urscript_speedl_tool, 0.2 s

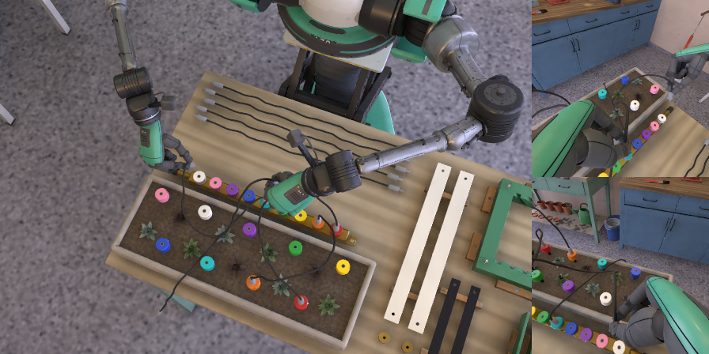R -263 1198 503, 54 84 -2, -38 22 -90, 0, tips 15 38 125, 16 53 126, 7 44 69, -10 41 61, -21 40 56. L -63 1154 438, -26 79 56, 73 -22 65, 0, tips 16 -40 125, 16 -56 127, 6 -44 66, -10 -42 58, -22 -41 53. Base. Camera 1413, -6 93 36, 100 7 0

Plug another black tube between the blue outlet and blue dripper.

speedl(in_tool([0.115, 0.082, 0.063, -0.09, 0.21, -0.09]), a=5) # right
rq_move(255) # right
set_thumb([0.000, 0.000, 0.000]) # right
set_index([0.000, 0.000, 0.000]) # right
set_middle([0.000, 0.000, 0.000]) # right
set_ring([0.000, 0.000, 0.000]) # right
set_little([0.000, 0.000, 0.000]) # right
speedl(in_tool([0.104, -0.158, 0.106, 0.10, 0.14, 0.15]), a=5) # left
rq_move(255) # left
set_thumb([0.000, 0.000, 0.000]) # left
set_index([0.000, 0.000, 0.000]) # left
set_middle([0.000, 0.000, 0.005]) # left
set_ring([0.000, 0.000, 0.006]) # left
set_little([0.000, 0.005, 0.001]) # left
set_base([0.000, 0.000, 0.00])
